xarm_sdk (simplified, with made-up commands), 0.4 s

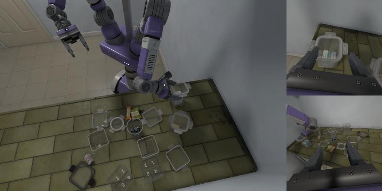R 405 45 336, 32 88 -35, 94 -34 0, 65. L 239 528 170, -60 58 -55, 70 71 -2, 86. Camera 632 594 802, -38 -28 -88, -57 82 -2
right.set_servo_cartesian([405.3, 45.4, 335.6, -179.9, -69.8, 69.9])
right.set_gripper_position(591)
left.set_servo_cartesian([238.8, 527.7, 169.7, -178.4, -56.4, 134.0])
left.set_gripper_position(776)

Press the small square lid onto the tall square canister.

right.set_servo_cartesian([405.0, 45.9, 335.6, -179.9, -69.8, 70.0])
left.set_servo_cartesian([239.0, 532.9, 169.8, -178.9, -56.1, 134.3])
